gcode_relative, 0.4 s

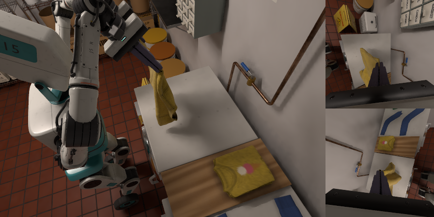R 446 -171 510, 49 -19 -85, -87 -2 -50, 3. L 469 128 414, 49 -18 -85, 87 2 49, 3. Base. Camera 333 -638 947, 13 57 -82, 92 -37 -11

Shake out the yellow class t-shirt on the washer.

T1 G91 G1 X0.0 Y0.0 Z0.0 A0.0 B0.0 C0.0 S3.1
T2 G91 G1 X0.0 Y0.0 Z0.0 A0.0 B0.0 C0.0 S0.0
